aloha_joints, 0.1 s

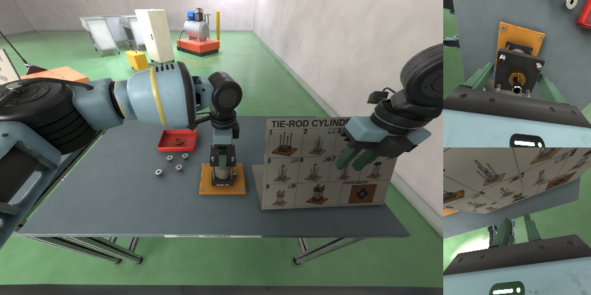R joints 124 65 -80 120 101 -102 -119, 417 -310 220, 1 1 -100, -9 -100 -1, 30. L joints 124 10 -96 82 98 -87 -19, 519 -2 147, 0 0 -100, 100 0 0, 95. Torso joints 414. Base. Head 0 45. Camera 191 0 503, 71 0 -71, 0 -100 0
[2.157, 0.171, -1.671, 1.424, 1.712, -1.514, -0.329, 0.86, 2.157, 1.139, -1.399, 2.091, 1.768, -1.789, -2.074, 0.27, 0.414, 0.000, 0.000, 0.000, 0.005, 0.786]

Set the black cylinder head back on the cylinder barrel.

[2.159, 0.171, -1.670, 1.424, 1.714, -1.516, -0.330, 0.86, 2.157, 1.139, -1.399, 2.091, 1.768, -1.789, -2.074, 0.27, 0.414, 0.000, 0.000, 0.000, 0.005, 0.786]
